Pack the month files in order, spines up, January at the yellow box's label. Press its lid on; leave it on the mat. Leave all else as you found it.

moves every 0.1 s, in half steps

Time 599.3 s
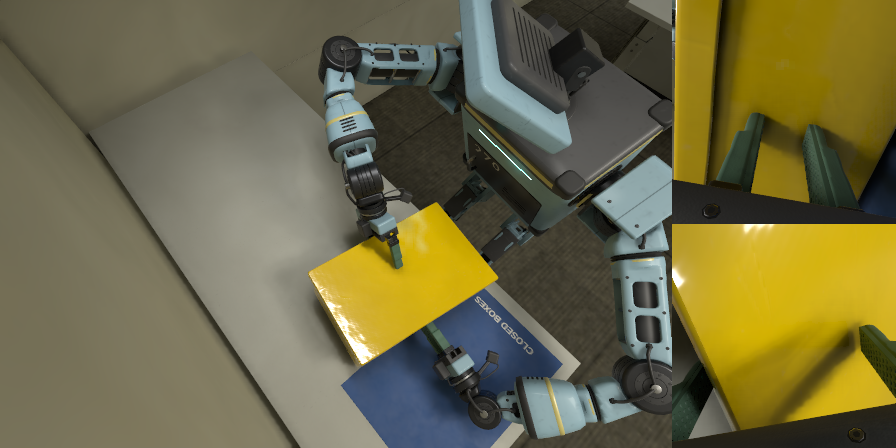C563 R534719341529582451541443428110e504657445 L558730301448501585500600499031e652694268

R572476394484492495500e519506405 L547480450502494502500
R574478396487492493500e525508404 L547484452502494500500
R574476396487492493500e531510406 L545484450502494502500
R574478396486492495500e534516411 L545486450502496502500
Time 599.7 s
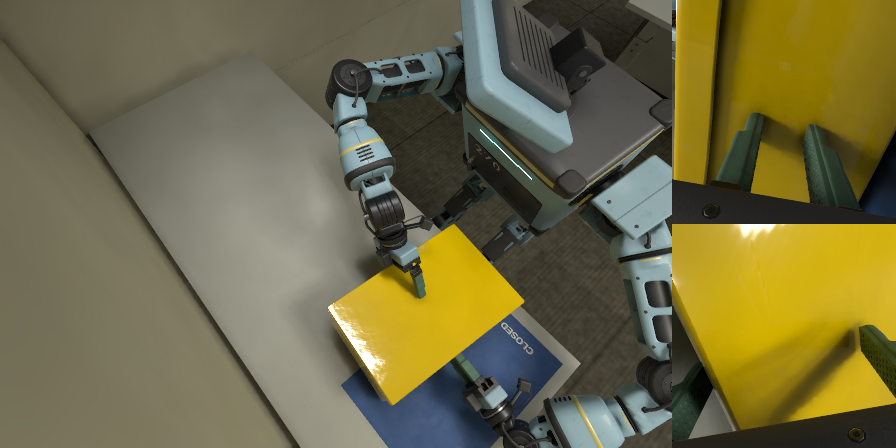C563 R545718323531582453545443431110e508657425 L571729284443501582500600499032e662690267

R573480398484492495500e540520409 L545486452502496502500
R573478400485492493500e544522418 L542484454500494502500
R571476404487492493500e547522424 L538484455500494502500
R568478412487494491500e549522428 L534486461502496502500
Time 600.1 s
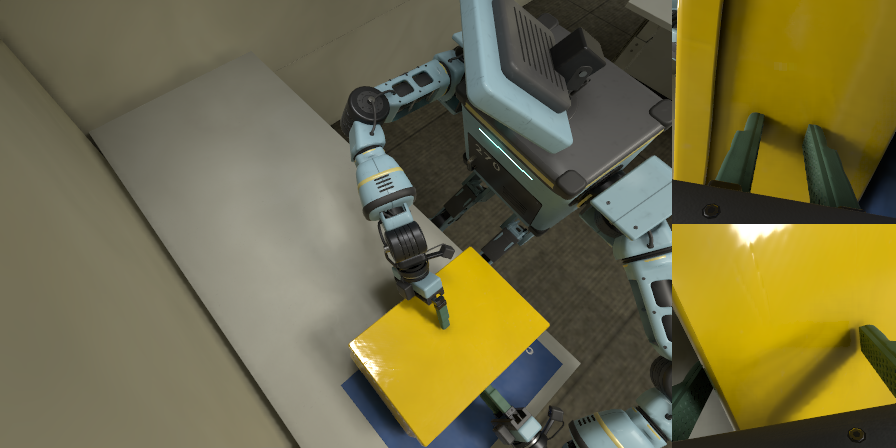C563 R555718305534582454549443434110e517660407 L584729268439501579500600499032e667688268

R566480418487494491500 L529488466502498500500
R561478427 L520486474500498502500
R556478435487496493500 L516486481500498502500
R551482442487496491500 L509490489502498502500
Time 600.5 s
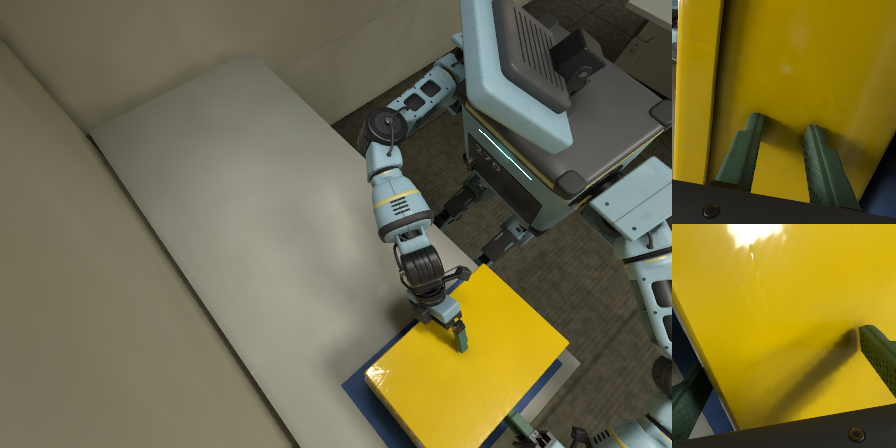C563 R563718294535582455551443436110e527664395 L593729258436501577500600499032e669688268

R547486450 L503494494
R540490461487498491500 L494500503
R535494471 L489502513500502502500
R528498478 L482506520
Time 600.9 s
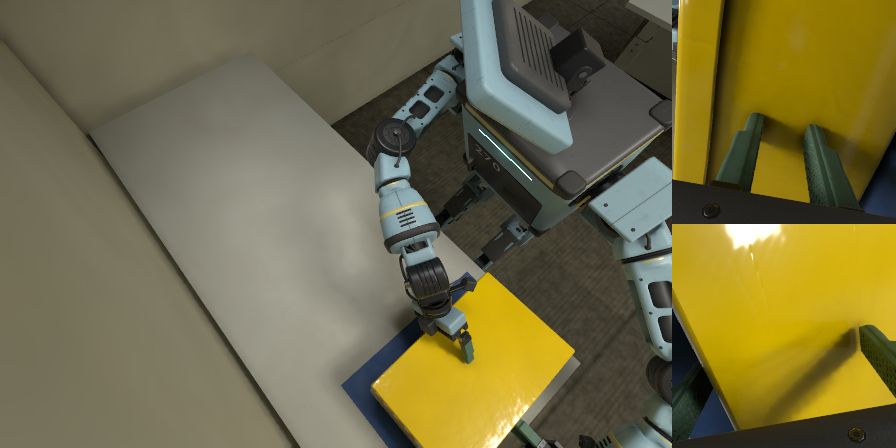C563 R565720289536582455552443436110e532667390 L596731254435501576501600499032e667690268

R528498482e507510495 L480506522
R528496484 L480504522
R528492484 L480500522
L478498524
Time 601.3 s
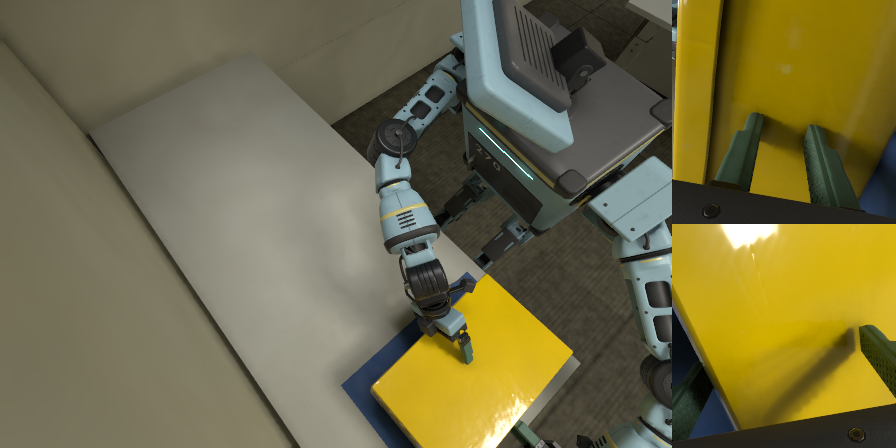C563 R565722289535582455552443437110e533667390 L596733254435501576500600499033e665692268

R528494484
hold
hold
R523494488 L482498520
R519494492 L485498515
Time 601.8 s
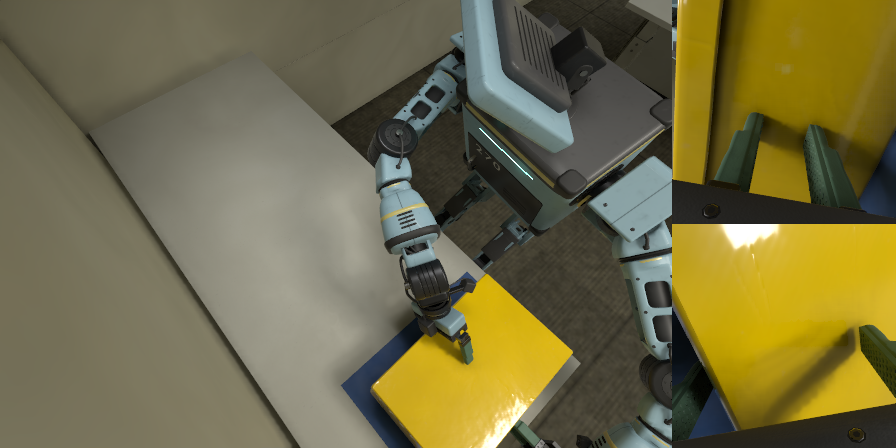C563 R565722289535582455552443437110e533667390 L596733254435500576500600500033e665692268

R512494501 L493496507
R503494510 L500496498
R494494520 L509496487
R484490525 L518492478500500500512
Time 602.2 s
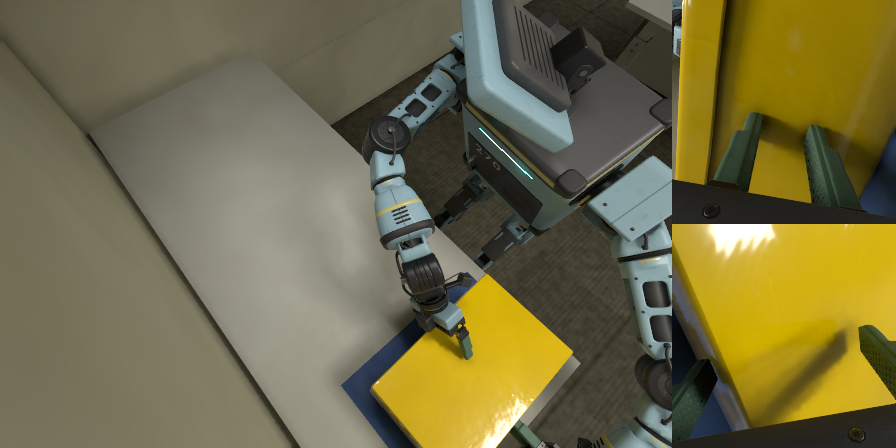C563 R565721292538579452550438439109e529668393 L597733252436500577499600499033e663693268

R480470522 L518480478500500500500
R482450518e480466520 L514466483500500500531
R486432517 L513450487
R489420515 L511440489500500500526
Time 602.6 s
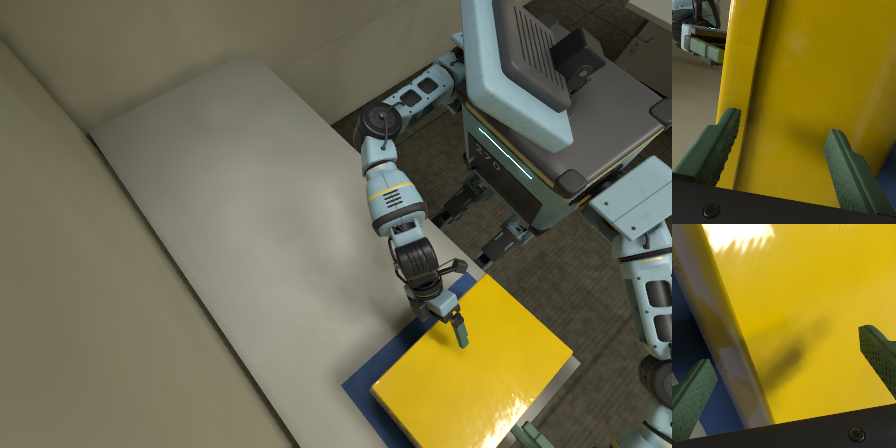C563 R561713296539578451550438440109e524662398 L600728249436500577500600500065e665690268

R491418513 L509434489
R491426511e497456512 L507434489500500500524
R493446507 L507438491
R495466506 L507442491500500500511
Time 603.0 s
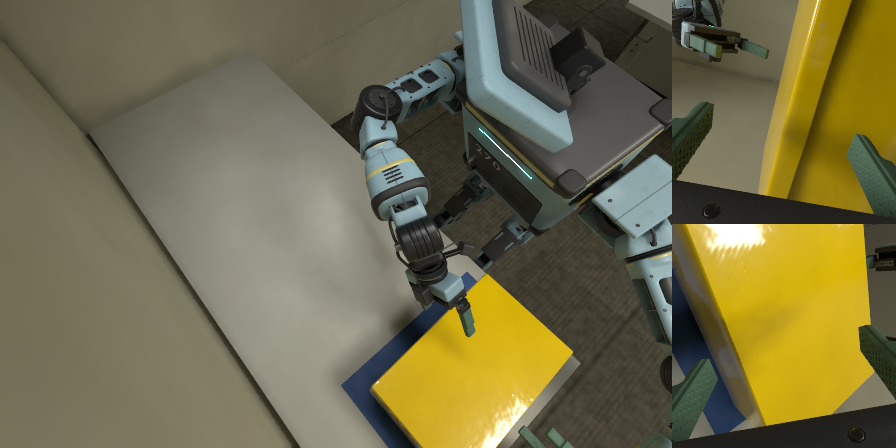C563 R559696299539578451550437440109e523654401 L602712246436500577500600500104e671684267

R498484502 L505458492
L504474496
L502488500
hold
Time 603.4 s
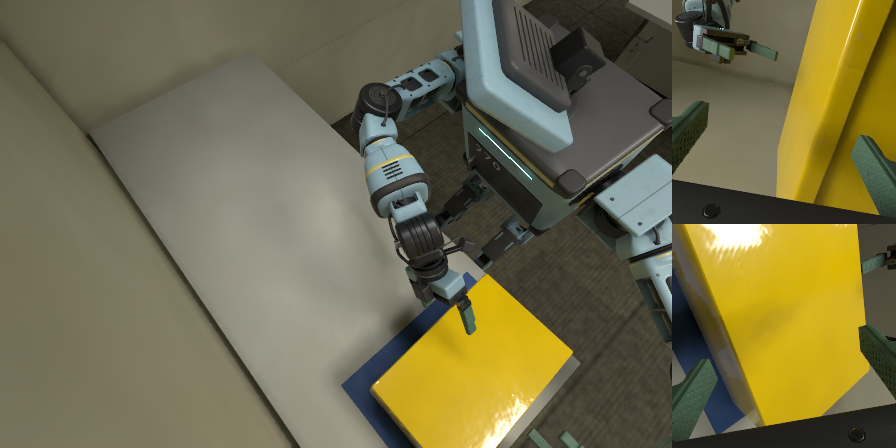C563 R559694299539578451549437440109e523653401 L603705246436500577500600499110e673681267

hold
hold
hold
hold
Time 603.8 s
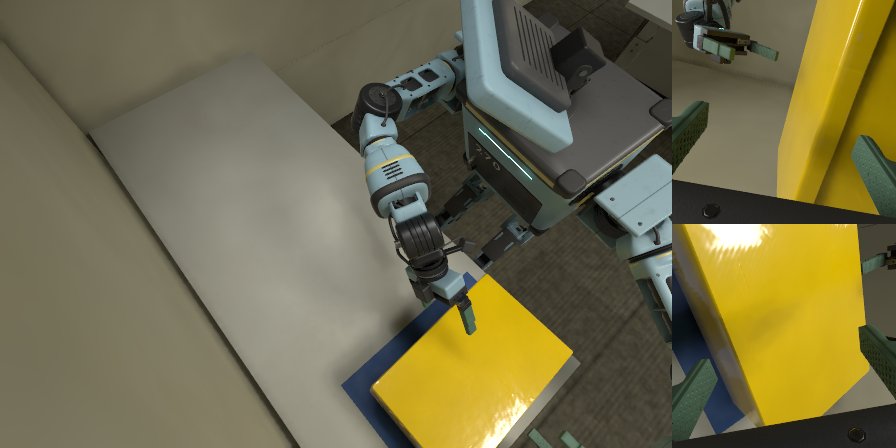C563 R559694299539578451549437440109e523653401 L603705246436500577500600500110e673681267

hold
hold
hold
hold
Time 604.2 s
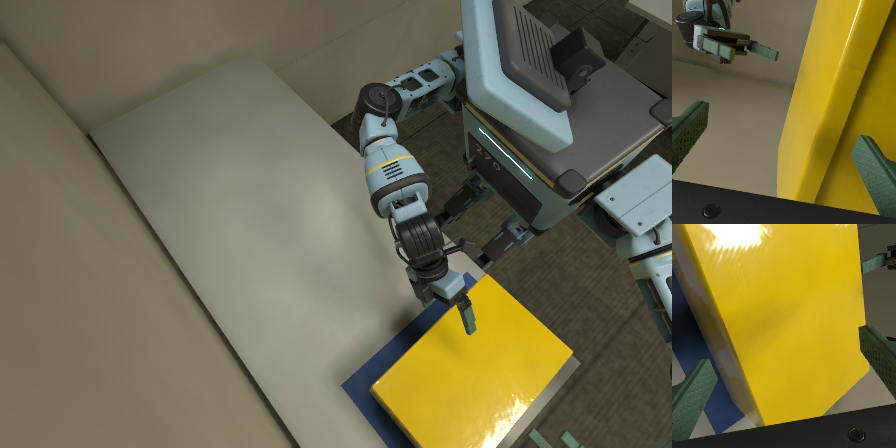C563 R559694299539578451549437440109e523653401 L603705246436500577500600500110e673681267

done
